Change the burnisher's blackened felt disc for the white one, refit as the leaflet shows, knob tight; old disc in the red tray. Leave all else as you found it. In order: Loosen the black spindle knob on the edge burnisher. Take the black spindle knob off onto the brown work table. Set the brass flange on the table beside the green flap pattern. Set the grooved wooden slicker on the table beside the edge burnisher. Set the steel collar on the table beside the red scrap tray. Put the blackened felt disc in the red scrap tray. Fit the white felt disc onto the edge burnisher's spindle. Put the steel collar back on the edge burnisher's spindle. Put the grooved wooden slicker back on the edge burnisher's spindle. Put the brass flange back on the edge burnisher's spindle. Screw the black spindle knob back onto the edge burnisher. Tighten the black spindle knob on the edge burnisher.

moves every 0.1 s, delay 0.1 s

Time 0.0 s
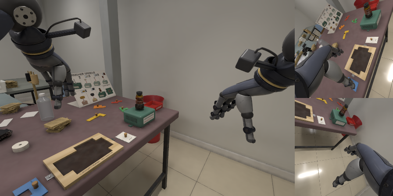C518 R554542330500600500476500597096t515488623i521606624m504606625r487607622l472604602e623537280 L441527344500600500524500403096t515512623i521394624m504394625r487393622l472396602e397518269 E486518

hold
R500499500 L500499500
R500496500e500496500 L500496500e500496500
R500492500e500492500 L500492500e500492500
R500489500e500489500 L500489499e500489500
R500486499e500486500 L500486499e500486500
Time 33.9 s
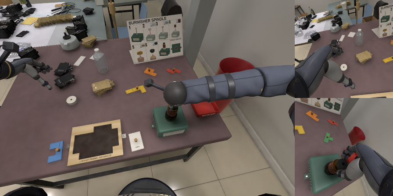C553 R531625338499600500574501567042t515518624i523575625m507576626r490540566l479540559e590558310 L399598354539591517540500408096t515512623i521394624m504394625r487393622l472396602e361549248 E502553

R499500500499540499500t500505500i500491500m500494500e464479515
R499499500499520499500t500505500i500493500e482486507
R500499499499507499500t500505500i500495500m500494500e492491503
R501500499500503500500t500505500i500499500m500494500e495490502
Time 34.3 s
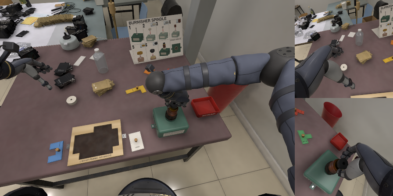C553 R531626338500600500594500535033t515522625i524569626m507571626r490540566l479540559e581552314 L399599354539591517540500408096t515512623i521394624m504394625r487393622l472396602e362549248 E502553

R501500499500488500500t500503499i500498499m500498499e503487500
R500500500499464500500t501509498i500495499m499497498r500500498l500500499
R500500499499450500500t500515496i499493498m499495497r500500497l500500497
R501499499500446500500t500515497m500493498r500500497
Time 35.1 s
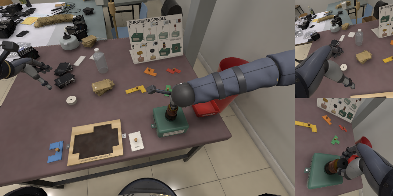C553 R530625337501600499506501600029t516524624i524567625m506568625r490540561l479540555e603540303 L399598354539591517539500408096t515512623i521394624m504394625r487393622l472396602e361549248 E502553

R502500500500447501500r500500497l500500498e526480477
R501500500500449501500
R501499500500458501500r500501498l500501498e492464497
R501499501500474501500
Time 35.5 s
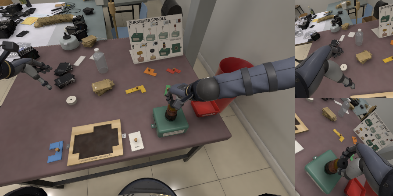C553 R530625337501600500434501575029t516525624i524568625m506569625r490540558l479541553e607528297 L399598354539591517539500408096t515512623i521394624m504394625r487393622l472396602e361549248 E502553

R501499502500486500500
R501499501500491500500m500492497r499501499l500501499e488486503
R501500501500491500500e493493502
R501500501500491500500e497497501
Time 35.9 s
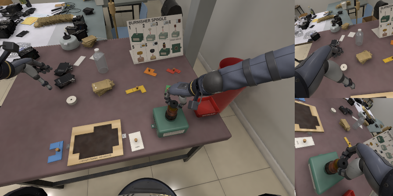C553 R531625337500600500419500558029t515524624i524568625m506569625r490541557l478542551e603522298 L399598354539591517540500408096t515512623i521394624m504394625r487393622l472396602e362549248 E502553

R501500502500491500500t499515496r500502499e501502500
R501500502500491500500e506507499
R500499501500490500500
R500499501500490500500
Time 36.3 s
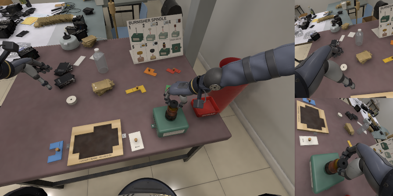C553 R531626337501600500410500544029t516524624i524567625m506569625r490543556l478542551e605526298 L399599354539591517540500408096t515512623i521394624m504394625r487393622l472396602e362549248 E502553

R501499501500490501500
R500499501500487500500
R500500501500478499500e514542495
R501500502500469500500
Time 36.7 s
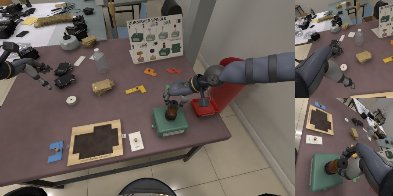C553 R531625337501600501403501523029t516524624i524567625m506568625r490543556l478542551e612539295 L399598354539591517540500408096t515512623i521394624m504394625r487393622l472396602e361549248 E502553

R501499502499464501500
R501499502499456500500e484522514
R500499501500449500500
R500499501500446500500e462511527
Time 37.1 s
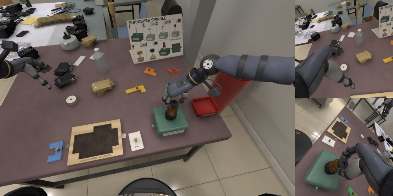C553 R531625337500600501409501459029t516524624i524568625m506569625r490543556l478542551e606551301 L399598354539591517540500408096t515512623i521394624m504394625r487393622l472396602e361549248 E502553

R500499501499445500500 Le500500500
R499499501499445500500e456503524
R499499501500445499500
R499499500500445499500e456495518
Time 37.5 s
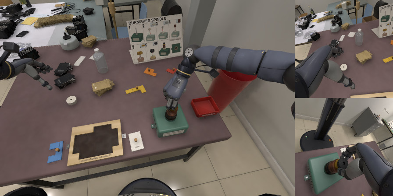C553 R531625337499600500458500409029t515524624i524568625m506569625r490543556l478542551e589553311 L399598354539591517540500408096t515512623i521394624m504394625r487393622l472396602e361549248 E502553

R499499500500445499500
R499499500500445499500
R499499500500446499500t498515496m500493498e473490507
R499499499500446499500
